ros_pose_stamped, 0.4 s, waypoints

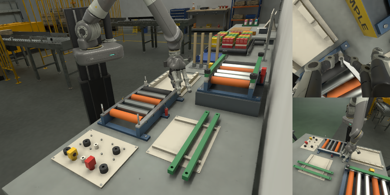R 459 354 86, 6 0 -100, 99 -14 6, 13, tips 0 -19 176, 30 102 174, 0 17 178, -30 95 177. Base. Camera 1299 -231 538, -81 38 -45, 46 89 -8
pose: {position: {x: 0.4591, y: 0.3544, z: 0.0865}, orientation: {x: 0.756, y: 0.654, z: 0.023, w: 0.023}}
gripper: {position: 0.0126}
thumb: {thumb_x: 0.0000, thumb_y: -0.0191, thumb_z: 0.1755}
index: {index_x: 0.0303, index_y: 0.1020, index_z: 0.1739}
middle: {middle_x: 0.0000, middle_y: 0.0168, middle_z: 0.1777}
ring: {ring_x: -0.0303, ring_y: 0.0947, ring_z: 0.1766}
base: {forward: 0.0000, left: 0.0000, turn_left: 0.000}

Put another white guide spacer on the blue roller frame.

pose: {position: {x: 0.4590, y: 0.3542, z: 0.0866}, orientation: {x: 0.756, y: 0.654, z: 0.023, w: 0.023}}
gripper: {position: 0.0203}
thumb: {thumb_x: 0.0000, thumb_y: -0.0240, thumb_z: 0.1755}
index: {index_x: 0.0303, index_y: 0.1025, index_z: 0.1737}
middle: {middle_x: 0.0000, middle_y: 0.0214, middle_z: 0.1779}
ring: {ring_x: -0.0303, ring_y: 0.0953, ring_z: 0.1762}
